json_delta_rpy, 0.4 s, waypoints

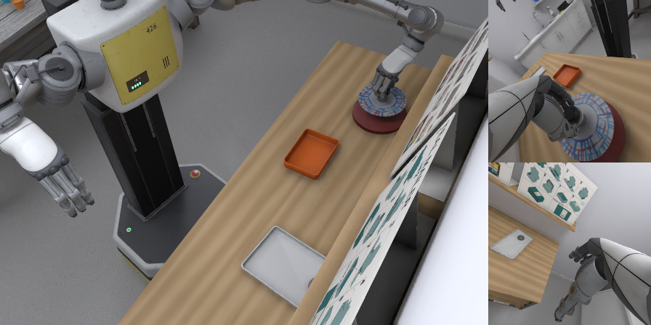R 442 -408 496, 0 0 -100, 100 0 0, 104, tips 9 -10 133, 25 112 135, 7 113 135, -11 113 131. L 577 544 124, 1 0 -100, 20 98 0, 39, tips 14 -23 134, 24 -78 135, 6 -79 136, -11 -79 131. Base. Camera 1070 -522 1187, -46 41 -78, 73 68 -7

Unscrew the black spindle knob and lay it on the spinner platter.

{"right": {"position": {"x": 1.0, "y": -0.6, "z": -0.6}, "rotation": {"roll": 0.1, "pitch": 0.1, "yaw": 0.0}}, "left": {"position": {"x": 0.4, "y": -0.2, "z": -0.3}, "rotation": {"roll": 0.2, "pitch": 0.1, "yaw": 3.0}, "grip": 0.15, "thumb": {"thumb_x": 1.1, "thumb_y": -9.4, "thumb_z": 1.0}, "index": {"index_x": 0.0, "index_y": 5.7, "index_z": 0.0}, "middle": {"middle_x": 0.0, "middle_y": 7.3, "middle_z": -0.2}, "ring": {"ring_x": 0.0, "ring_y": 6.2, "ring_z": 0.0}}, "base": {"forward": 0.1, "left": 0.0, "turn_left": 0.0}}
